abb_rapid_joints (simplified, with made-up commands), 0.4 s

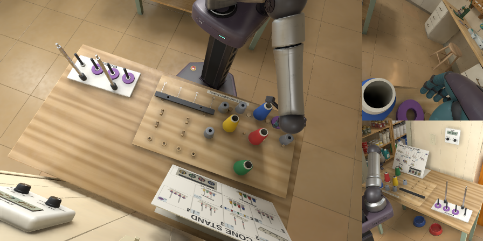R joints -58 61 1 68 37 70 -129, 243 505 52, -1 0 -100, -98 20 1, 68, tips 15 5 124, 21 89 125, 4 89 125, -12 89 122, -27 90 109. Torso joints 754. Base. Camera 764 361 871, -27 -20 -94, -65 76 2
MoveAbsJ [-58.2,60.8,0.8,68.4,37.3,69.8,-128.8], v10, fine, tool0;
g_MoveTo 68.3;
Set_thumb [15.0,5.3,124.4];
Set_index [21.2,88.7,125.2];
Set_middle [4.2,88.5,125.1];
Set_ring [-12.3,88.9,121.7];
Set_little [-27.3,89.9,109.0];
Set_torso [753.8];
Set_base [0.0,0.0,0.0];

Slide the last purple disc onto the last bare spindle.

MoveAbsJ [-58.1,60.6,0.9,68.9,37.3,69.5,-129.1], v10, fine, tool0;
g_MoveTo 68.4;
Set_thumb [15.1,4.5,124.4];
Set_index [21.2,89.2,125.2];
Set_middle [3.8,88.9,125.1];
Set_ring [-12.3,88.5,121.7];
Set_little [-27.4,91.0,108.9];
Set_base [-0.1,0.1,0.0];
